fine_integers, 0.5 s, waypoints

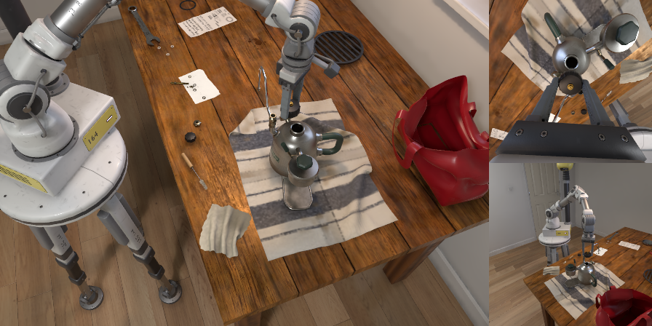R 503 323 206, 0 0 -100, -15 -99 0, 47. Camera 679 -339 932, -24 52 -82, 91 41 0
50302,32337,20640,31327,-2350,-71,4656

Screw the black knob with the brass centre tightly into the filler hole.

50613,32364,18696,31325,-2103,-48,3657
